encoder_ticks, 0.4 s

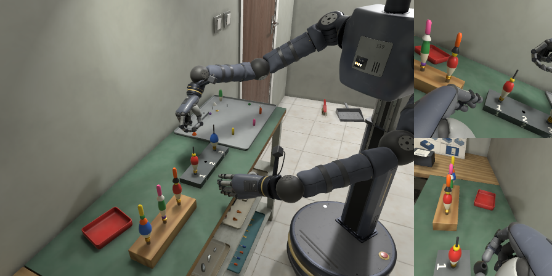R joints 52 30 -31 61 64 -63 2, 707 -239 168, -5 38 -92, 98 19 3, 8, tips 18 29 107, 18 61 108, 7 44 65, -10 42 58, -22 41 52. L joints 55 15 -57 40 121 -49 -19, 665 14 111, -30 -79 -54, -92 38 -4, 96, tips 15 12 123, 21 -106 124, 4 -106 125, -12 -107 122, -28 -104 102. Torso joints 804. Base. Camera 1077 660 755, -36 -76 -54, -89 46 -5
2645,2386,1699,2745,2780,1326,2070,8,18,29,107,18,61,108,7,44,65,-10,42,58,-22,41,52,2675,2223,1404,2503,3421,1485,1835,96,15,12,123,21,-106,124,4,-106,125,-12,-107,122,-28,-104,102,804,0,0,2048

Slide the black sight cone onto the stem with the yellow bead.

2713,2288,1672,2618,2739,1365,2061,0,18,32,105,19,56,105,7,44,65,-10,42,59,-21,41,53,2674,2223,1403,2506,3420,1487,1838,96,15,12,123,21,-106,124,4,-106,125,-12,-107,122,-28,-104,102,804,0,0,2048
